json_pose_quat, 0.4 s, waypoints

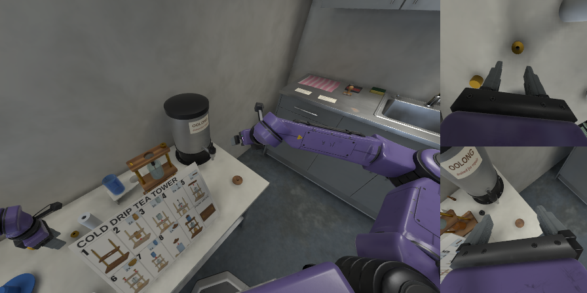R 536 -229 335, 67 0 -74, 1 -100 0, 94. L 450 567 49, 0 0 -100, -76 -65 0, 47. Base. Camera 129 -20 732, 69 -18 -70, -25 -97 0
{"right": {"position": [0.536, -0.229, 0.335], "rotation": [0.001, -0.933, -0.003, -0.359], "gripper": 0.094}, "left": {"position": [0.450, 0.567, 0.049], "rotation": [0.000, 0.909, -0.416, 0.001], "gripper": 0.047}, "base": [0.000, 0.000, 0.000]}

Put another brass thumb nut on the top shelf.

{"left": {"position": [0.474, 0.537, 0.018], "rotation": [0.000, 0.909, -0.416, 0.003]}}
